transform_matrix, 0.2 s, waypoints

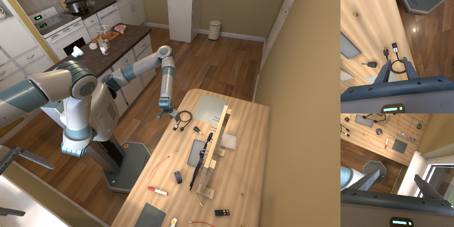R 178 -477 570, 21 -1 -98, -5 -100 0, 128. L 524 164 124, 15 25 -96, -87 50 0, 44. Base. Camera 656 -529 1072, -14 61 -78, 99 15 -7
right matrix: 0.977 -0.053 0.205 0.178 -0.052 -0.999 -0.009 -0.477 0.205 -0.002 -0.979 0.570; gripper: 0.128
left matrix: -0.479 -0.866 0.147 0.524 -0.829 0.501 0.248 0.164 -0.288 -0.003 -0.957 0.124; gripper: 0.044
base: 0.000 0.000 0.000

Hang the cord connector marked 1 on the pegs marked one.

right matrix: 0.977 -0.053 0.206 0.178 -0.053 -0.999 -0.008 -0.478 0.206 -0.003 -0.979 0.570
left matrix: -0.442 -0.889 0.120 0.523 -0.859 0.458 0.230 0.165 -0.260 -0.001 -0.966 0.107
base: 0.000 0.000 0.001
